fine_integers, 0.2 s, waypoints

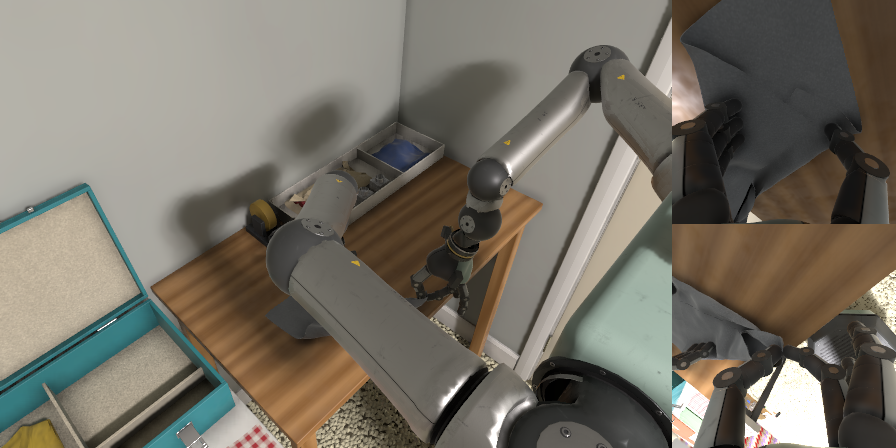R 434 -120 50, 22 22 -95, -66 -68 -31, 0, tips 0 -11 144, 23 78 145, 0 6 144, -23 78 145. L 590 10 19, -3 1 -100, 85 -53 -3, 95, tips 0 57 145, 23 -55 147, 0 -56 147, -23 -55 147. Base. Camera 96 459 886, 53 -49 -69, -70 -71 -3
43352,-11954,5044,-26392,10669,-1794,0,0,-1112,14396,2303,7752,14529,0,559,14433,-2303,7785,14483,59028,1018,1939,-27310,-15073,299,9522,0,5738,14514,2303,-5533,14680,0,-5553,14692,-2303,-5550,14672,0,0,0

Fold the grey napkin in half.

43353,-11979,5041,-26390,10669,-1795,0,0,-292,14044,2303,7744,14536,0,-428,13998,-2303,7794,14476,58703,1218,1949,-27303,-15069,305,10045,0,5968,14513,2303,-5700,14676,0,-5786,14690,-2303,-5782,14671,0,-24,-1
